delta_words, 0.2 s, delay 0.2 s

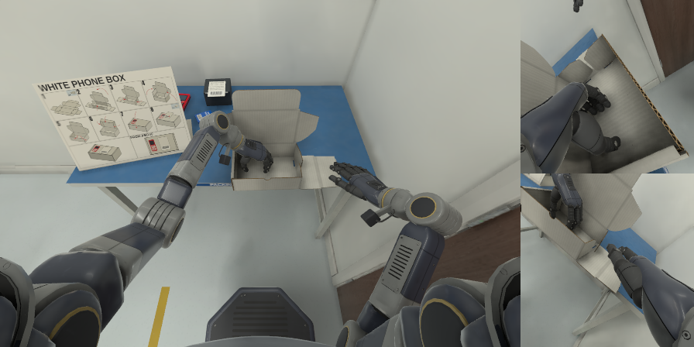R 251 555 299, -15 98 14, -28 -17 95, 30, tips 55 104 74, 27 143 97, 5 153 102, -17 145 97, -40 122 85. L -16 627 457, 0 100 1, -100 0 -4, 54, tips 12 -13 125, 21 -81 125, 4 -81 125, -13 -82 121, -28 -84 109. Base. Head 0 55. Camera 1444, 0 82 57, 100 0 0

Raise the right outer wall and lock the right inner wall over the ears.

R left 21 down 68 near 33 tipaway 1 cw 16 tipright 3 close 1t500500500i500500500m500500500r500501500l500500501 L left 1 down 9 near 2 tipaway 0 open 1t503500500i500500500m500499500r500500500l500500500
